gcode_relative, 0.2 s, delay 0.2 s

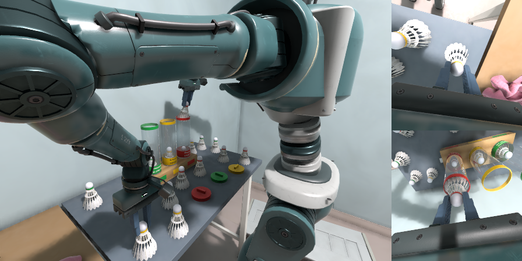R 498 -97 337, 27 1 -96, -4 100 0, 24. L 270 354 83, 0 1 -100, -1 100 1, 24. Base. Camera -77 565 461, 59 -76 -29, -79 -61 0

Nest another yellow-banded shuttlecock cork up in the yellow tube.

T1 G91 G1 X11.0 Y0.2 Z-32.8 A-0.3 B6.1 C0.0 S20.5
T2 G91 G1 X0.6 Y-0.5 Z4.2 A0.0 B0.0 C0.0 S20.2
